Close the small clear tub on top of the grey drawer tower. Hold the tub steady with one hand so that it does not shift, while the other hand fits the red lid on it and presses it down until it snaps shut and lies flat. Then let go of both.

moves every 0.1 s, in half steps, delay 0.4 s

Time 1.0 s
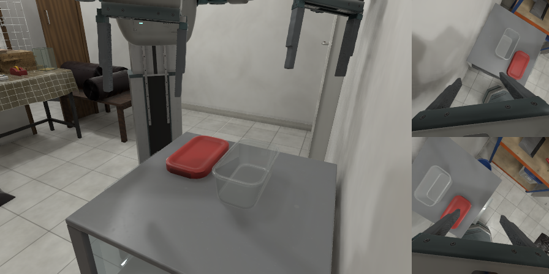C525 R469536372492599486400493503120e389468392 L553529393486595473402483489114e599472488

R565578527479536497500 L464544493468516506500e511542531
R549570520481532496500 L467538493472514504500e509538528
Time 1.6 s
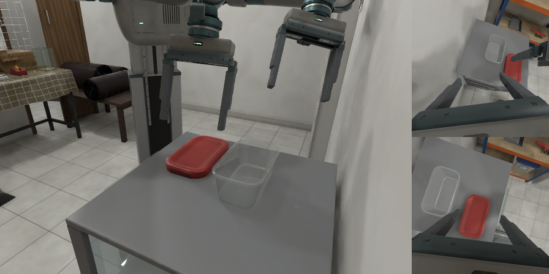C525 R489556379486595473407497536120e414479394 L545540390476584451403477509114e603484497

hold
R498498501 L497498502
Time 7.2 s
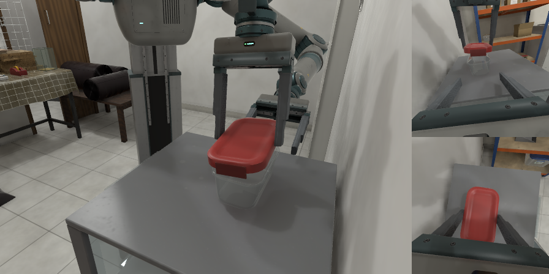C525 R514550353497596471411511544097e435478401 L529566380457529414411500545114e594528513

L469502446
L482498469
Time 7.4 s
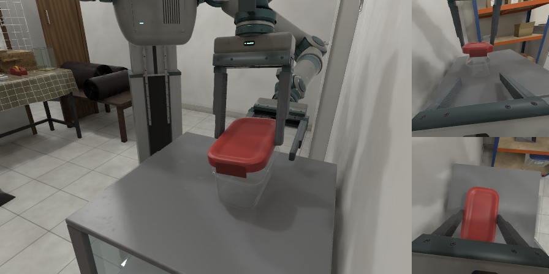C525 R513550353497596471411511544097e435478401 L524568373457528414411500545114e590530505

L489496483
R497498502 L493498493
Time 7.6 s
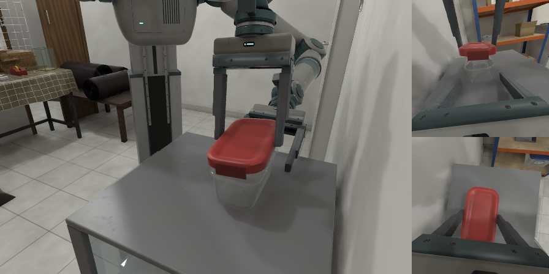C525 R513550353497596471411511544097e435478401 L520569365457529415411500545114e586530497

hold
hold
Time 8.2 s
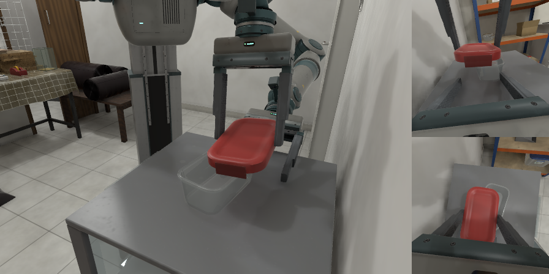C525 R513550353497596471411511544097e435478401 L518569360457529415411500545114e584530493

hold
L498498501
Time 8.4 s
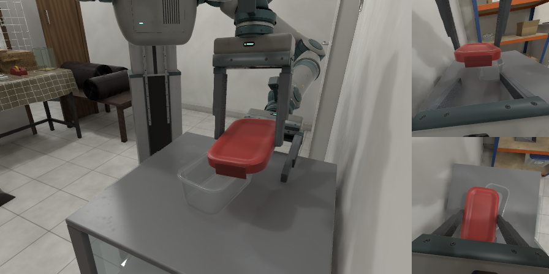C525 R513550353497596471411511544097e435478401 L518569360457529415411500545085e584530493

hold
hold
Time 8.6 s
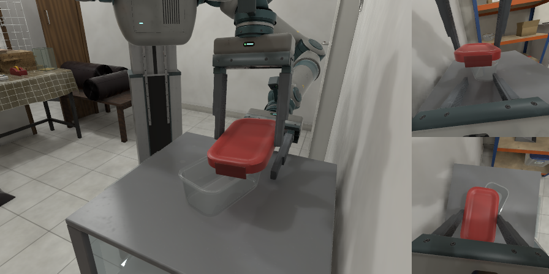C525 R513550353497596471411511544097e435478401 L518569360457529415411500545072e584530493

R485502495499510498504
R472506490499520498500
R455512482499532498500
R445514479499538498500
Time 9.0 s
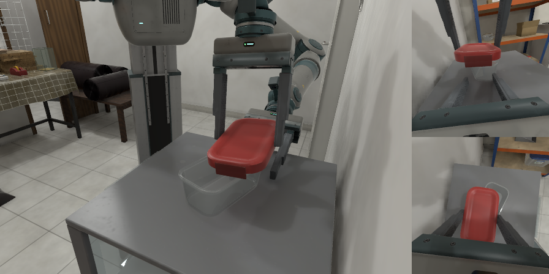C525 R513550353497596471411511544097e435478401 L518569360457529415411500545072e584530493

R448514479499536498500
R457510482499528498500
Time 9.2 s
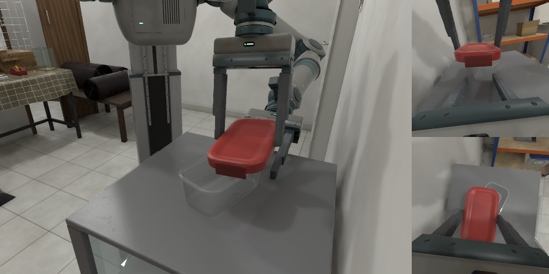C525 R513550352497596471412511546097e434479400 L518569360457529415411500545072e584530493

R473510489498518501500
R486512497
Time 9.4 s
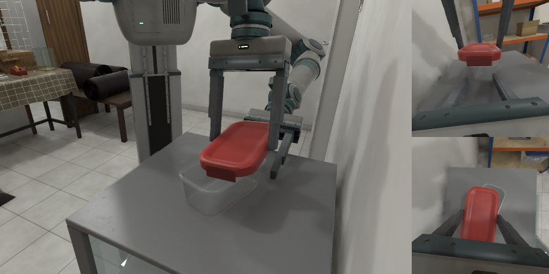C525 R509552351494596471417512555097e432479400 L518569360457529415411500545072e584530493

R496514501
R499510503
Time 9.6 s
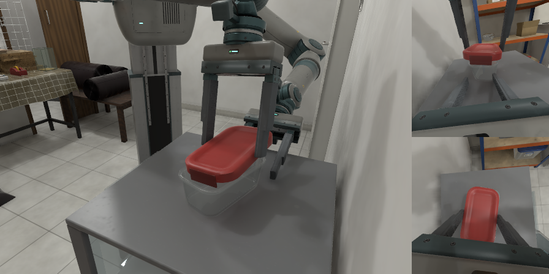C525 R504553349492596472424512563097e430480399 L518569360457529415411500545072e584530493

R504506502
R509502503
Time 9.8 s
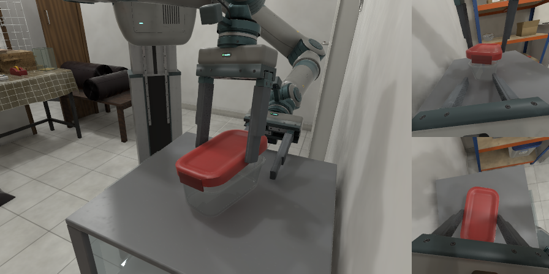C525 R502554347490595472427512567097e430481399 L518569360457529415411500545072e584530493

R509504503502500506500
R506506501502500513500
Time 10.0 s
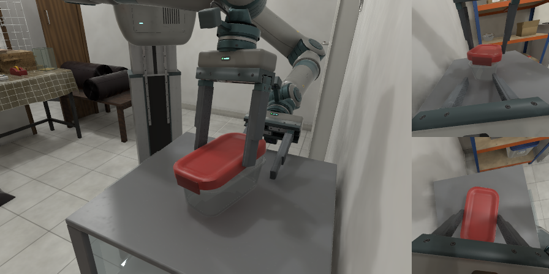C525 R502556347489595472427512568097e431481399 L518569360457529415411500545072e584530493

R503508501503502519500
R499508503503502519500
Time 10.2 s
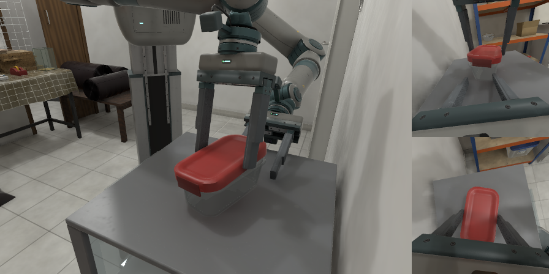C525 R503556347489595472427512568097e432482400 L518569360457529415411500545072e584530493

R495506503502502513500
R492506503500502507500
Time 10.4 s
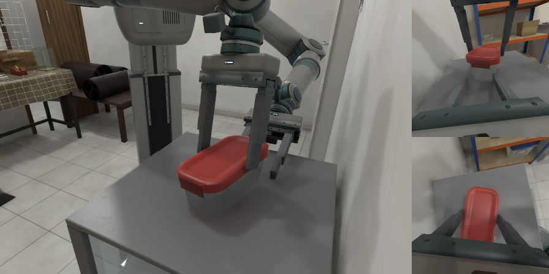C525 R504557347487595472427510568097e436482402 L518569360457529415411500545072e584530493

R489506502
R492506503500502500500
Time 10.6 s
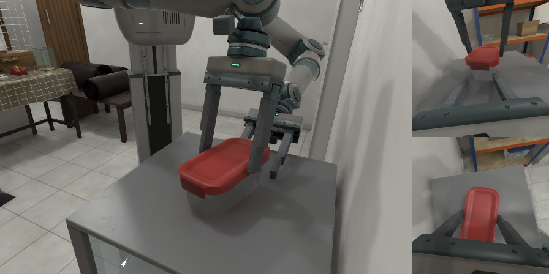C525 R504558347481595474427505568097e443483405 L518569360457529415411500545072e584530493

R494506502
hold
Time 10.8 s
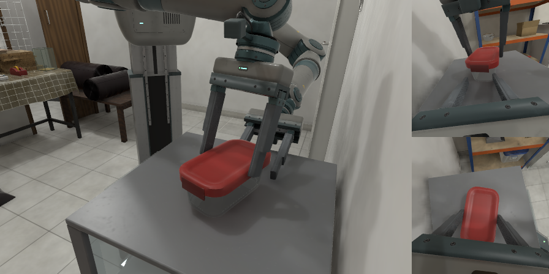C525 R504559347477594475427501569097e445483407 L519569360457529415411500545072e584530493

hold
hold
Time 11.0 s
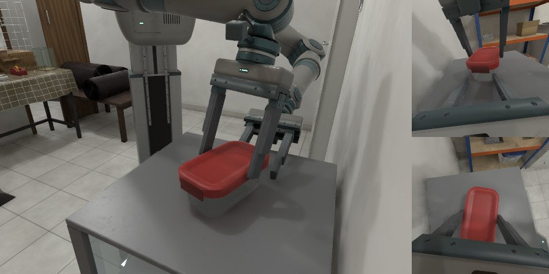C525 R504559347477594475428501569097e446484407 L518569360457529415411500545072e584530493

R495508503501500497490
R495512503
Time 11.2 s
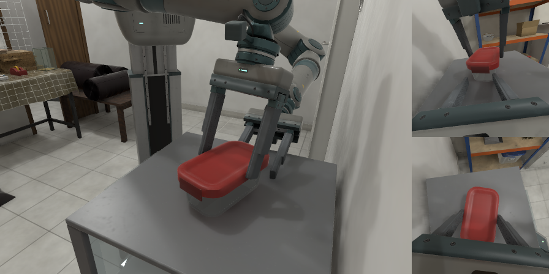C525 R504559347476594475428501569097e446484407 L518569360457529415411500545072e584530493

R495518503
R495522503
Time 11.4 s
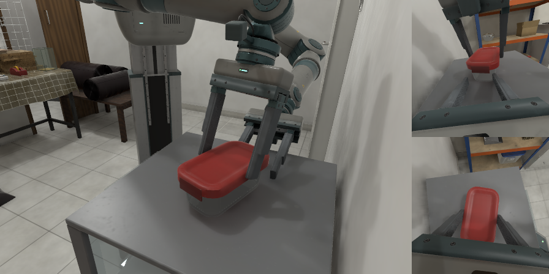C525 R504559347476594475428501569097e446484407 L518569360457529415411500545072e584530492

R494526502
R494528502
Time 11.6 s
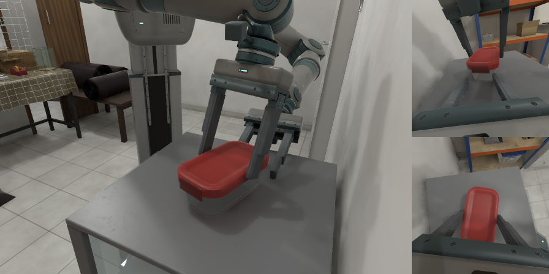C525 R504559347477594475428501569097e446484407 L518569360457529415411500545072e584530492

hold
R494528502
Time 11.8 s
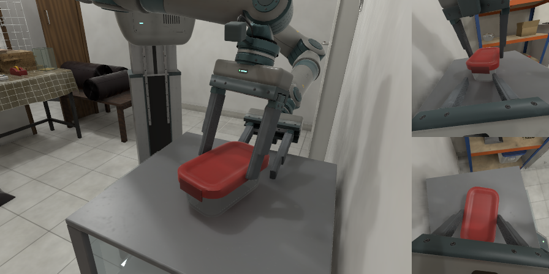C525 R504559347477594475428501569097e446484407 L518569360457529415411500545072e584530492

hold
hold
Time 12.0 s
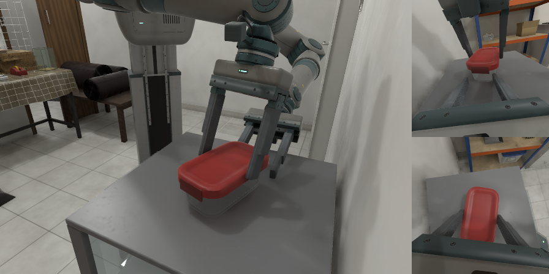C525 R504559347477594474428501569097e446484407 L518569361457529415411500545072e584530492

R494514502
R494504502502500499519 L497498499500500500540
R494500502 L497498499500500500540
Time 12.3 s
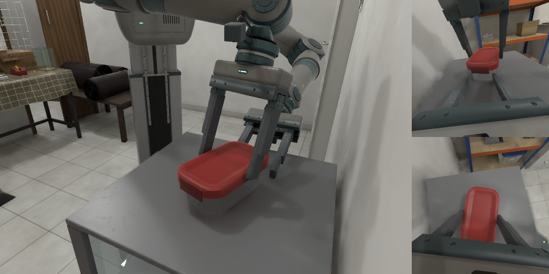C525 R504559347477594474428502569097e446484407 L518569360457529415411500545072e584530492

L498496501500500500528
hold
R496488508 L498496508
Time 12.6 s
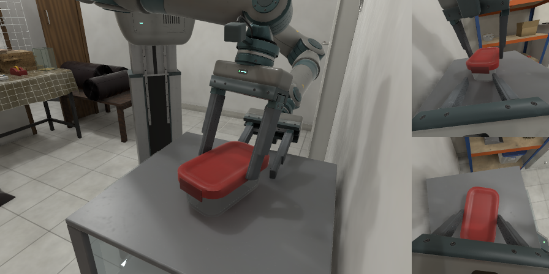C525 R504560347477594474428501569111e446485407 L518569360457529415411500545086e584530492

R497476507 L504496521
R494456506 L512494540
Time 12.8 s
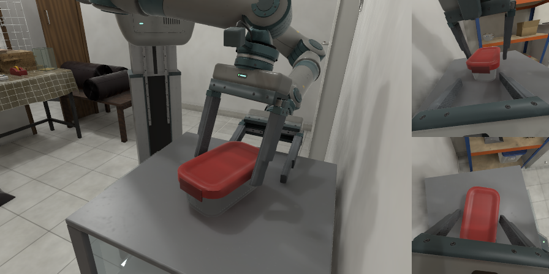C525 R504560347477594475428501569116e445484407 L518569360457529415411500545114e584530492

R493428514 L514488569
R486404526 L509480594
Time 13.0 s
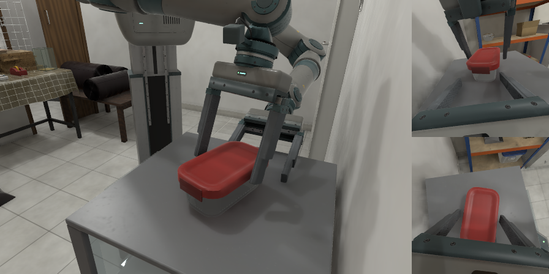C525 R504560347477594475428501569116e445484406 L518569360457529415411500545114e584530493

R481394541 L492474608
R477394549 L474468606
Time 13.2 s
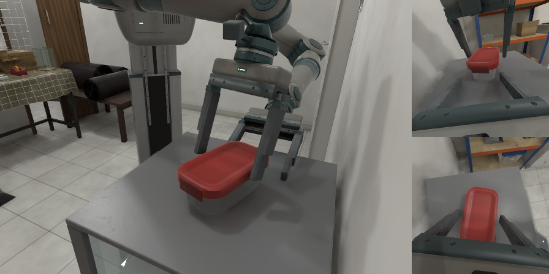C525 R504557347477594474428501569116e444482406 L519569363457529415411500545114e585530495

R475412550 L462468587
R476430544 L462472566
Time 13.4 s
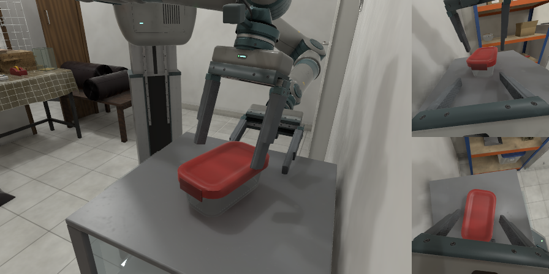C525 R503549349477594474428502569116e441477404 L521567370457530415411500545114e588531502

R484458530 L470482539
hold
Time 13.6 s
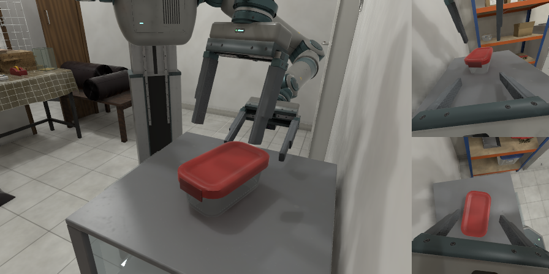C525 R502540353478594474428502569116e436472402 L519565380457530415411500545114e590533511

L494496506
hold
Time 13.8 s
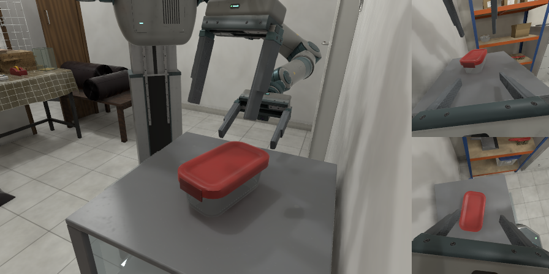C525 R499533357478594474428502569116e433468400 L516562386457530415411500545114e590535516

hold
hold
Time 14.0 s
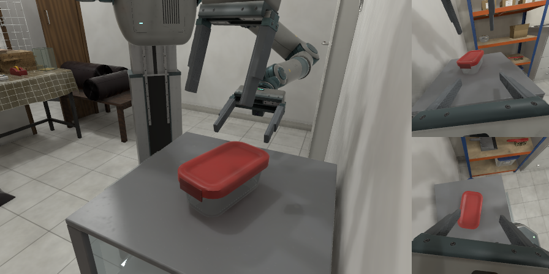C525 R499531359478594474428502569116e432466400 L514561388457530415411500545114e589536517

R500504493 L505502482501504497500
R505510485 L514504460502508496500
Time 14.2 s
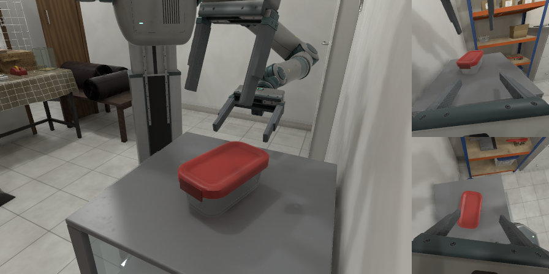C525 R499531359477594475428501569116e432466400 L515561388457529415411500545114e589536517

R508518476 L522506442505514497500
R509520473 L526508438507516496500
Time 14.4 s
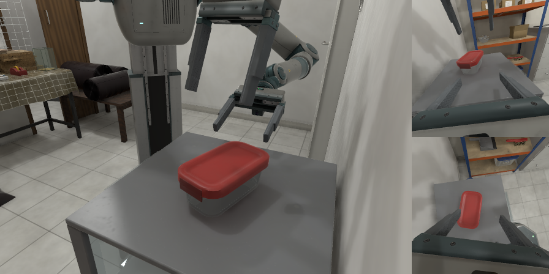C525 R499531359477594475428501569116e432466400 L514561389457529415411500545114e589536517

R510522475500500500500 L525506440507516496500
R507522478 L523504447507516496500
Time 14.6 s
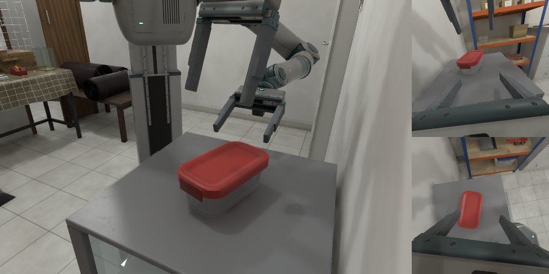C525 R499531358477594475428501569116e432466400 L515562387456530415411500546114e590536517

R505522482500500500500 L516504451506518494500
R503522483 L515504454507518493500
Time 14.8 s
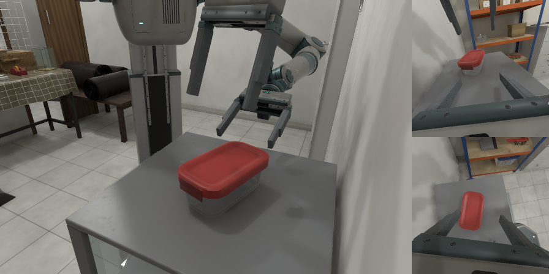C525 R500534355477594475428501569116e435468401 L517563380451532419414500551114e593525507

R503530483 L508506457507522493500e473372386
R505540485 L499508462509524492500
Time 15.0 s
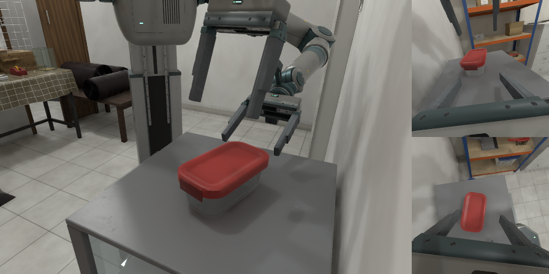C525 R502536353477594475428501569116e438469402 L519564375448533422417500556114e595515498

R504548488 L479514461507520493500
R502550489 L463518455
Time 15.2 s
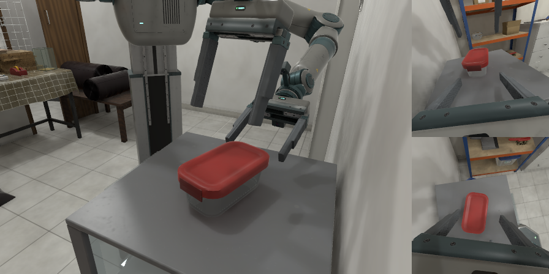C525 R502538351477594476428500569116e439471403 L521564371444535425420500560114e595504489

R500550493 L451520451503504498500
R501552497500500500500 L448516453
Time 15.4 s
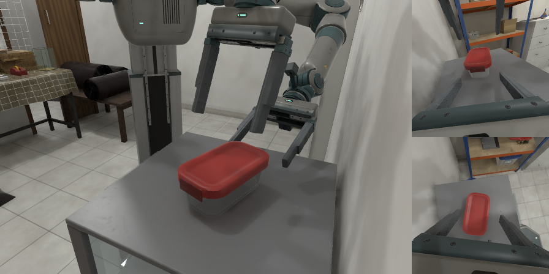C525 R503541350477594476428500569116e441473404 L521565367439538430424501566114e592494480

R499552498 L456510462
R497552502 L467504471
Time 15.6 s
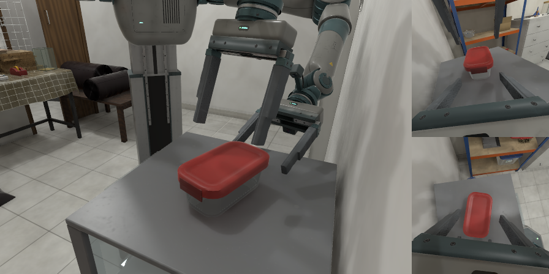C525 R503546348477594476428500569116e443475405 L519566363437540433428501569114e588491473

R497540502 L479500483
R495526503 L487498492
